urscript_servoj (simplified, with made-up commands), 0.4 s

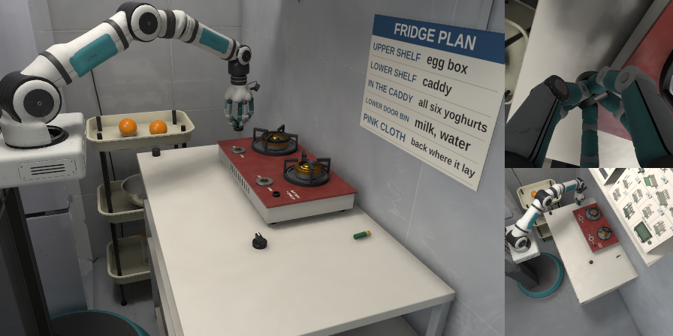R joints -26 57 57 0 65 142, 696 310 119, 1 1 -100, -45 -89 -1, 14, tips 0 -5 144, 11 -6 143, 10 17 145, -11 17 145, -12 -6 142. Torso joints 697. Base. Camera 236 -1107 626, 31 85 -42, 94 -34 2
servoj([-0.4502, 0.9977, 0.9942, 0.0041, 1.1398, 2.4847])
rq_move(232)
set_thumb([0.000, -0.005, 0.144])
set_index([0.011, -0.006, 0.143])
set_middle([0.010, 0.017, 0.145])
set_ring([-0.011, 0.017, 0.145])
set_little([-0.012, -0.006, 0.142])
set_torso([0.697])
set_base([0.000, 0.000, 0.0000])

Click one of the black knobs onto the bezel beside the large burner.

servoj([-0.3543, 0.7891, 1.3387, -0.0013, 1.0058, 2.1175])
rq_move(255)
set_thumb([0.000, 0.007, 0.136])
set_index([-0.003, 0.001, 0.133])
set_middle([0.000, -0.003, 0.132])
set_ring([-0.001, -0.003, 0.132])
set_little([0.002, 0.001, 0.132])
set_base([0.000, 0.000, 0.0001])
